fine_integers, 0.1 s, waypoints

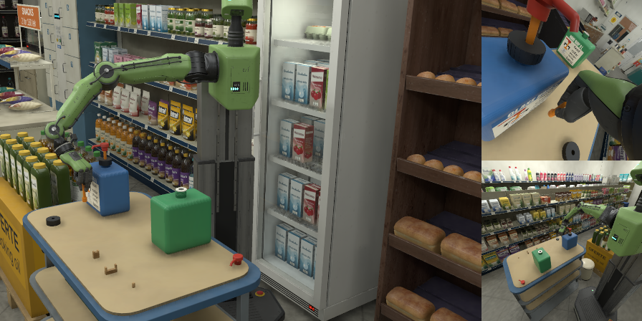R 259 -615 120, 0 3 -100, 74 67 2, 0, tips 15 36 124, 17 56 125, 6 45 63, -10 43 56. Base. Camera 2187 -602 801, -92 27 -29, 28 96 2
25852,-61487,11974,-12673,-28652,-463,0,1507,3578,12372,1651,5554,12485,642,4503,6256,-1022,4294,5554,0,0,0

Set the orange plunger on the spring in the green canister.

27358,-63496,15149,-12626,-28679,-429,0,1623,4647,12030,1822,4470,12059,640,4501,6237,-1017,4215,5600,1,0,1
